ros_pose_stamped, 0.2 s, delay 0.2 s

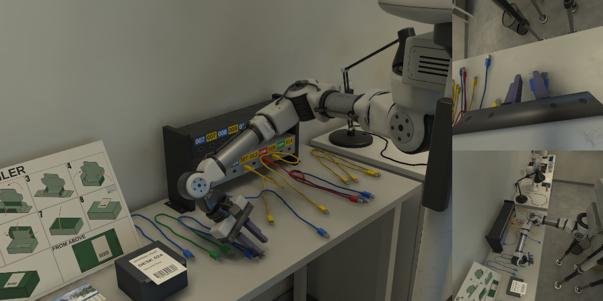R 546 142 792, -45 -50 -74, -24 86 -44, 24. Camera -183 848 1457, 71 -60 -38, -65 -76 -3
pose: {position: {x: 0.5460, y: 0.1420, z: 0.7924}, orientation: {x: 0.057, y: -0.930, z: 0.254, w: 0.259}}
gripper: {position: 0.0238}

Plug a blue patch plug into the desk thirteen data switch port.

pose: {position: {x: 0.5415, y: 0.1590, z: 0.7923}, orientation: {x: 0.058, y: -0.931, z: 0.253, w: 0.259}}
gripper: {position: 0.0239}
